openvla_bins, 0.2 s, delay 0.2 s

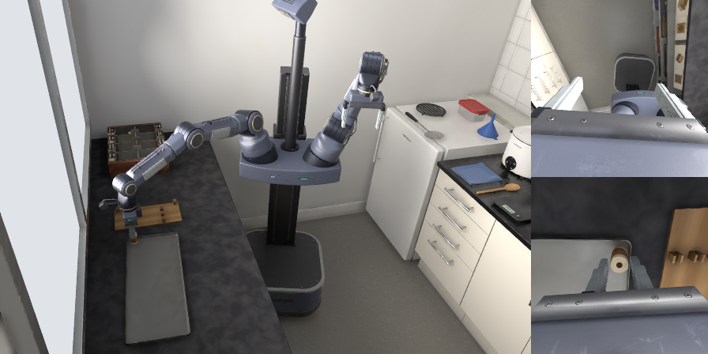R -515 213 1779, -5 83 56, -33 -54 77, 34. L 336 -185 1620, -5 83 56, -100 -5 -1, 110. Base. Camera 1248, 5 -83 -56

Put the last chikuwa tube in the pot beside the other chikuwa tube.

128 129 129 128 128 128 78 128 128 128 128 128 128 255 128 128 128
